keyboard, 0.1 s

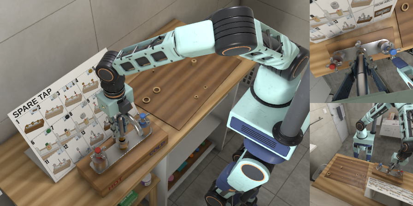R -123 949 690, 1 100 -2, 71 0 71, 19. Base. Camera 1126, -1 76 65, 100 1 0

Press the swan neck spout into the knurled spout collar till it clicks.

> f2 x10
